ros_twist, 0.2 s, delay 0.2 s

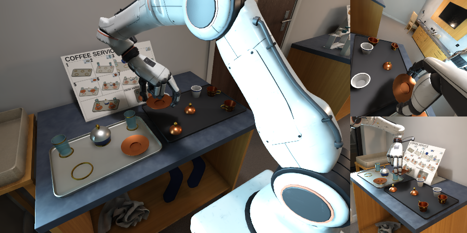R 608 60 935, 1 -1 -100, -70 -72 0, 101, tips 21 6 177, 34 128 178, 8 128 178, -14 60 80, -31 60 72. Base. Camera 20 311 1348, 69 -38 -62, -50 -87 -2

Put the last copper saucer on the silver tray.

twist: {linear: {x: -0.057, y: 0.114, z: -0.012}, angular: {x: 0.03, y: 0.00, z: 1.06}}
gripper: {position: 0.086}
thumb: {thumb_x: 0.000, thumb_y: 0.000, thumb_z: 0.000}
index: {index_x: 0.000, index_y: 0.000, index_z: 0.000}
middle: {middle_x: 0.000, middle_y: 0.000, middle_z: 0.000}
ring: {ring_x: 0.000, ring_y: 0.000, ring_z: 0.000}
little: {little_x: 0.000, little_y: 0.000, little_z: 0.000}
cmd_vel: {linear: {x: 0.000, y: 0.000}, angular: {z: 0.00}}
